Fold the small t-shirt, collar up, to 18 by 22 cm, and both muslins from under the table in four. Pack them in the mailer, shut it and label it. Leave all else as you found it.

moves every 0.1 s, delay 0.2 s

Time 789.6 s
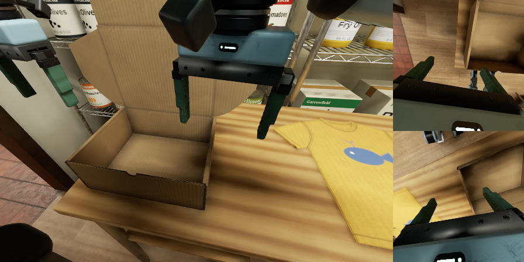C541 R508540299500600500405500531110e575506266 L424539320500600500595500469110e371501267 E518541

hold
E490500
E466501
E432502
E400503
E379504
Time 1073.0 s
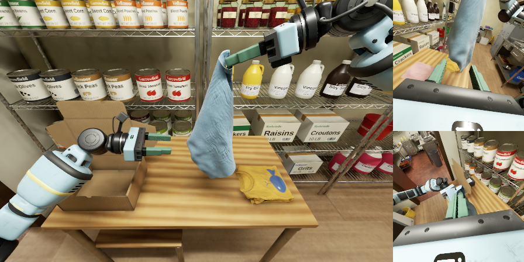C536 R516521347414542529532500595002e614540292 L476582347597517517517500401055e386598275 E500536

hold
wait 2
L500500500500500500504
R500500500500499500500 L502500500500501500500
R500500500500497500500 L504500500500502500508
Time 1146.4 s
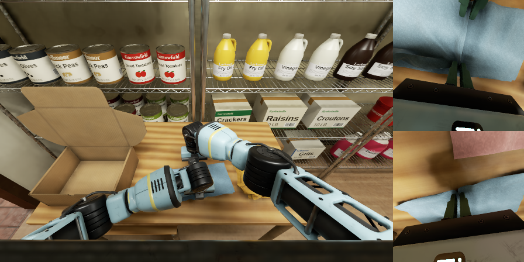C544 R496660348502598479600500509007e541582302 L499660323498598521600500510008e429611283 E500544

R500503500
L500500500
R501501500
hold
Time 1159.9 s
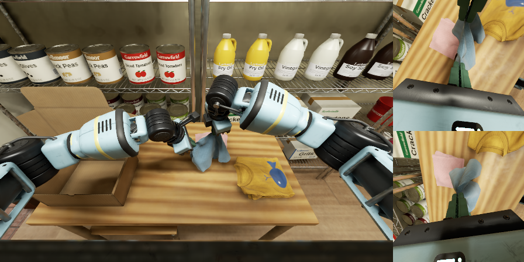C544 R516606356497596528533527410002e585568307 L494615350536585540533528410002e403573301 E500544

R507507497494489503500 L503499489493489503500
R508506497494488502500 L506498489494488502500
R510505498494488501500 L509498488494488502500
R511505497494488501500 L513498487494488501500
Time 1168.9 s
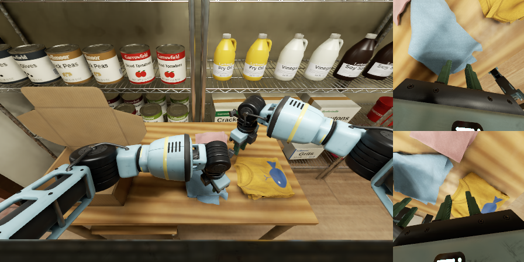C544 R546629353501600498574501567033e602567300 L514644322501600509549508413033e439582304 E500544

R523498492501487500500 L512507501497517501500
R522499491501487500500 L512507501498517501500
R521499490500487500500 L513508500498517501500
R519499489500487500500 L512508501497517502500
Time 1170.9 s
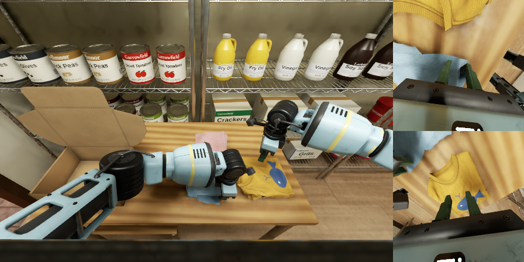C544 R565628345501600500542499591033e617564289 L526658320500600500501500400033e453586300 E500544

hold
hold
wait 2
L500502500
L500503500
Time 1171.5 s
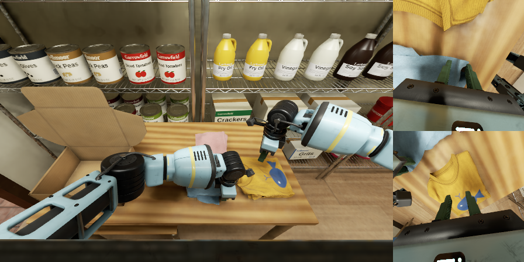C544 R565628345501600500542499591033e617564289 L526659320500600501501501400033e454587300 E500544

L500503500
L500503500
L500504500
L500504500
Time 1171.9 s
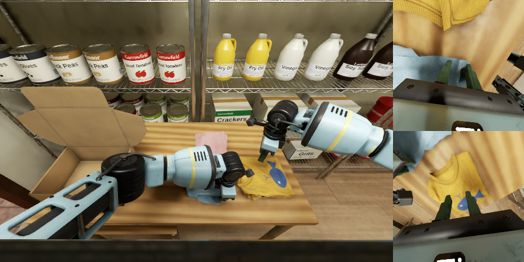C544 R565628345501600500542499591033e617564289 L526660321500600501501501400033e454587300 E500544

L500504500
hold
hold
L500503500
hold
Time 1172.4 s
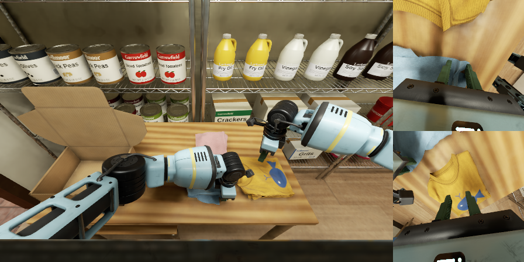C544 R565629345501600500542499591033e617564289 L526661321500600500501500400033e454587300 E500544

hold
L500503500500500500492
hold
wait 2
L499503500500500500493
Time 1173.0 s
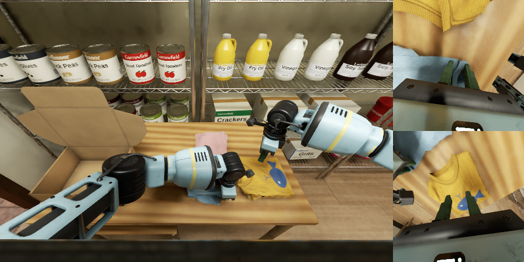C544 R565628345501600500542499591033e617564289 L526661321500600501501501400025e454587300 E500544

hold
hold
L499504500
L499504500499500500494
hold
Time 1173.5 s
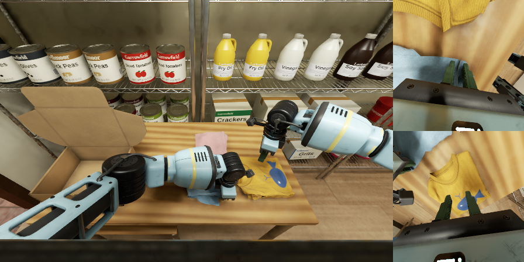C544 R565628345501600500542499591033e617564289 L526661321500600501501501400019e454587300 E500544

L499503499500500500495
hold
L499504499499500500495
hold
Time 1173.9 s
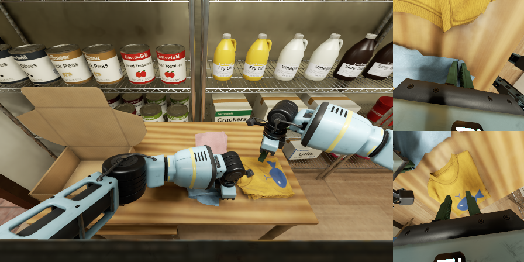C544 R565628345501600500542499591033e617564289 L526661321500600501500501400008e454587300 E500544

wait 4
L499503499
L499502499
L499501500
L499500500
hold
L499499500
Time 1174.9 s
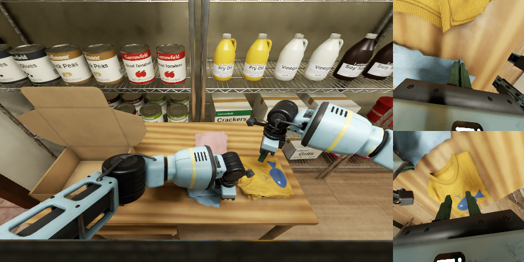C544 R565628345501600500542499591033e617564289 L526660320500600500500500400002e454587300 E500544

hold
hold
hold
R499500498500499500500 L500492499500497500500
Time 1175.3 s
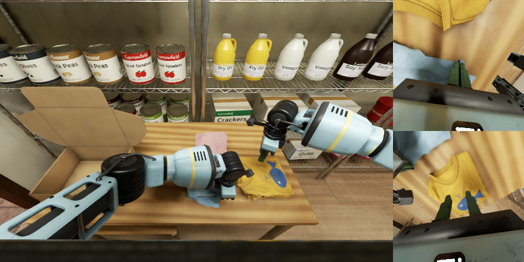C544 R565628345501600500542499591033e617564289 L526660321500600500500500400002e454587300 E500544

R498500497500498500500 L498483499500493500500
R497500495500497500500 L497474500500490500500
R497501493500496500500 L495471500500487501500
R497501493500496500500 L493475499500484501500
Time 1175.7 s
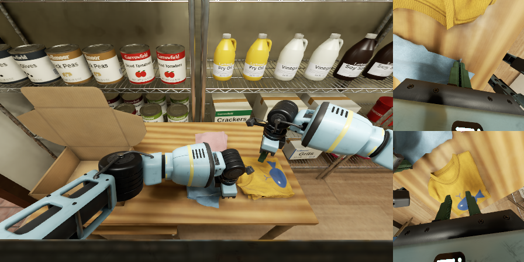C544 R564628344501600501539499592033e617564289 L525654320500600500509500400002e452585301 E500544

R497501493500497500500 L493480499499482500500
R496501493499498500500 L491484499499482500500
R496501493499498500500 L490486500500482500500
R496502494500497500500 L489487500500482500500e488496504
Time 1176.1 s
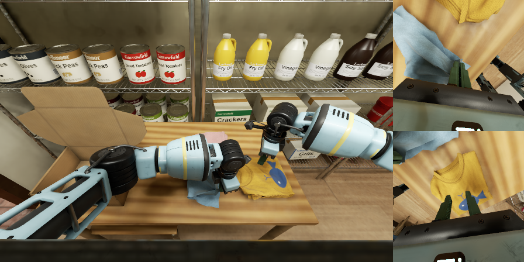C544 R563628341501600500535499594033e618564288 L522644320499600500534500406002e447583303 E500544

R497502494 L488487500500482500500
R496502494500498500500 L487487499500481500500
R496501494500497500500 L487488500500481500500
R496502494500497500500 L485489500499482500500
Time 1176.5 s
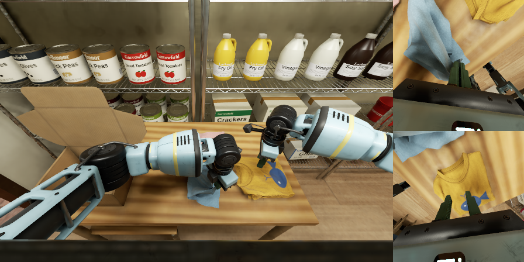C544 R561629338501600501532499595033e618565288 L517638320500600500558500419002e442582304 E500544

R496503494500498500500 L485490500499482500500
R496503494500498500500 L485491499500482500500
R496502494500497500500 L485492499500482500500
R496502494 L484493499500482500500
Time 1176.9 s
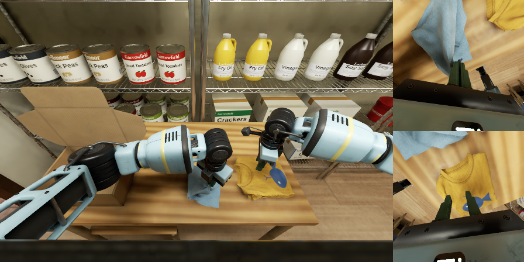C544 R559630335501600501528499596033e619565287 L510634320500600500578500437002e435582304 E500544

R495502494500498500500 L484494499500482500500
R495502494500497500500 L484494500500482500500
R495503494 L484495500499481500500
R495503494499498500500 L484496500499481500500e486500498
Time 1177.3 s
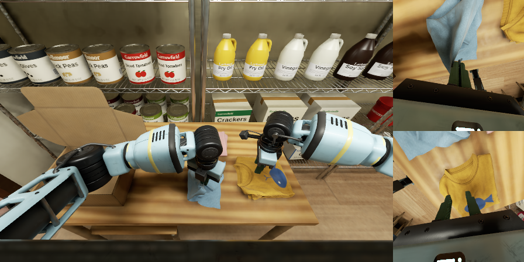C544 R557631333501600501524499597033e619566287 L503631319500600500592500460002e429584303 E500544

R495503494499497500500 L485498500500482500500
R495502494500497500500 L486498500500482500500
R495503494500498500500 L486500499500482500500
R494502494500498500500 L486500499500482500500
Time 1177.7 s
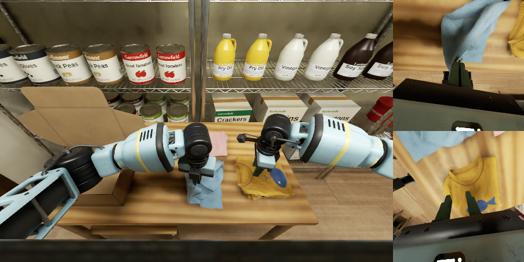C544 R555632330501600500521500598033e618567288 L497629319500600499599500487002e423585302 E500544

R494502494500497500500 L486501500500482500500
R493503494500497500500 L486501500500482500500
R493503494500497500500 L486501499500482500500
R492502494 L486501499500481500500e486497498
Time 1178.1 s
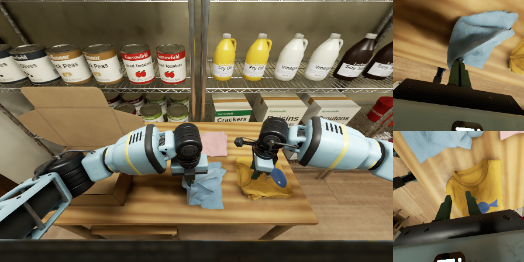C544 R553633328501600500517499599033e618568288 L491630319500600500599500514002e418587300 E500544

R492502495500498500500 L486503499500481500500e485492500
R491503495500497500500 L486503500500482500500e486495498
R491503495500497500500 L486503500499482500500
R491502495500497500500 L486503500499482500500
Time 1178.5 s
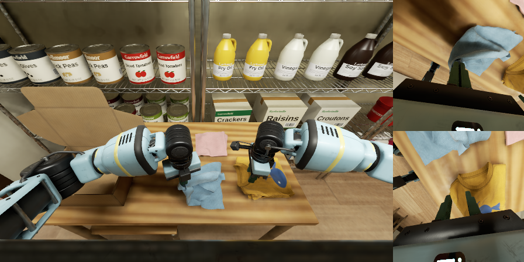C544 R549634325501600500513500599033e616569289 L485630319500600500591500541002e411586298 E500544

R491502494 L486504500500482500500
R490503494500498500500 L487505499500482500500
R490503495500497500500 L486506499500482500500
R490503495500497500500 L486506499500482500500
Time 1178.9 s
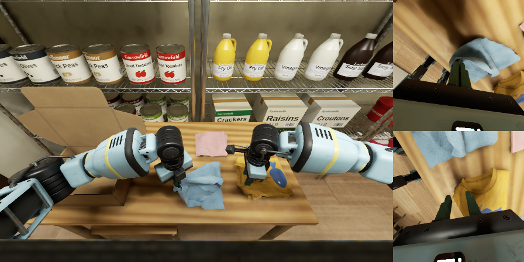C544 R545635323501600501510499600033e614570290 L479632319501600500577500564002e406588295 E500544

R489503494500497500500 L486506500500482500500
R489503494 L486507500500482500500
R489503495500498501500 L486508500500481500500
R488503495500497501500 L486509499500481500500e489503492
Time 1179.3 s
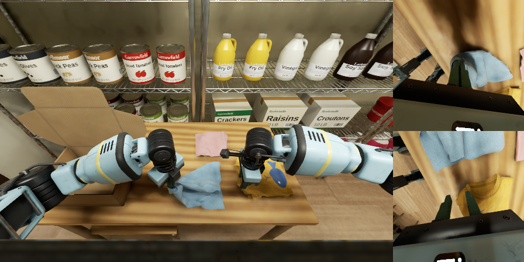C544 R541636321501600501506499600033e611571292 L473635318501600500557500582002e402591291 E500544

R488503495500497500500 L486509499500482500500
R488503495500497500500 L486510499500482500500
R488503496500497500500 L487511499500483500500
R491502496 L489509500500486500500
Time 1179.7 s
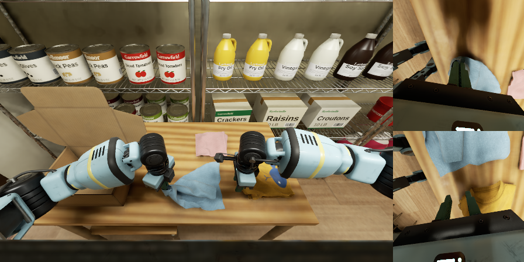C544 R535637318500600501502499600033e608573294 L467639318501600500532500595002e397593287 E500544

R494502497500499500500 L492507500500490500500
R496501498 L496504500500494500500
hold
hold
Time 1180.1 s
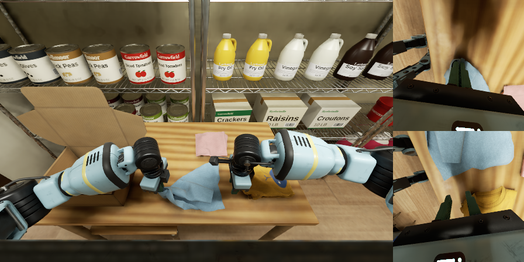C544 R532638317500600501499499600033e606574295 L463642318501600500517500599002e394594284 E500544

hold
hold
R496503498500499500500
R490507495500497500497
R485512493500495500500e487504506
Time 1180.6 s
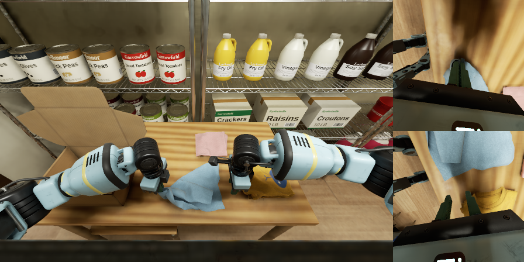C544 R532639317500600501499499600033e605574295 L463642318501600500516500599002e394595284 E500544

R483515492500494500500
R484517492500494500500
R486519492500493500500
R490519495500493500500
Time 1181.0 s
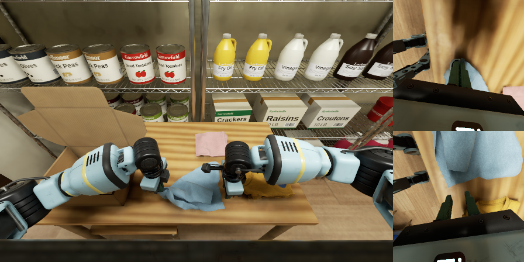C544 R525645314500600500491500600030e600577297 L463642318501600500516500599002e395594284 E500544

R494519497500494500500
R497521499500496500500
R499521500
R500519500
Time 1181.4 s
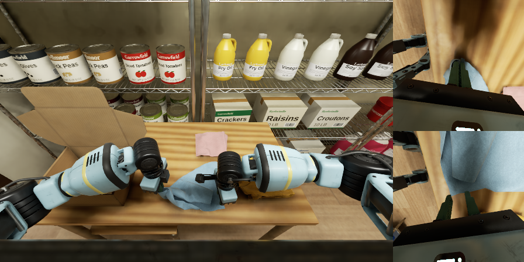C544 R522653312500600500482500598030e596581297 L463642318501600500516500599002e395595284 E500544

R500513500
R500507500
hold
hold
